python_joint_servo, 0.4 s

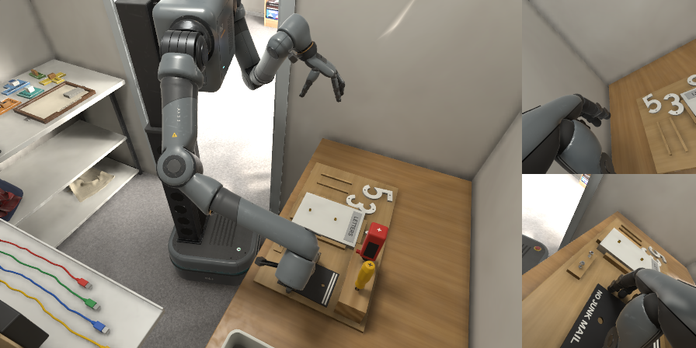R joints 0 51 0 70 91 -77 -93, 407 -502 25, -1 0 -100, 36 93 0, 96, tips 16 -13 122, 29 107 123, 6 111 122, -18 105 121. L joints 21 -3 -48 123 -17 -115 45, 437 -27 324, 0 0 -100, -100 0 0, 96, tips 17 13 122, 29 -106 123, 6 -107 125, -18 -107 121. Torso joints 765. Base. Camera 350 -965 875, -8 70 -71, 99 12 1
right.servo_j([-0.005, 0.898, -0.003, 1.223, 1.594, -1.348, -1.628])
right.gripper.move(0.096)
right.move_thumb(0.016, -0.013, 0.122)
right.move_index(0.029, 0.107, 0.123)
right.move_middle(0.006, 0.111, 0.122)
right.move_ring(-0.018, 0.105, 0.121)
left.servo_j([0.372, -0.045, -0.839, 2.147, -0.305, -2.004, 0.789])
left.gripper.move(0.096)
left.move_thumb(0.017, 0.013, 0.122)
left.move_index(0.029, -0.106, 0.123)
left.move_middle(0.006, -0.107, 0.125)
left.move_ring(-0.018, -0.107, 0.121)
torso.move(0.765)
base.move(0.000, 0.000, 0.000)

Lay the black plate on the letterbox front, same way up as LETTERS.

right.servo_j([-0.146, 0.886, 0.064, 1.361, 1.579, -1.200, -1.422])
right.gripper.move(0.091)
right.move_thumb(0.017, -0.008, 0.123)
right.move_index(0.029, 0.104, 0.124)
right.move_middle(0.006, 0.110, 0.123)
right.move_ring(-0.018, 0.104, 0.121)
left.servo_j([0.374, -0.047, -0.839, 2.144, -0.305, -2.004, 0.789])
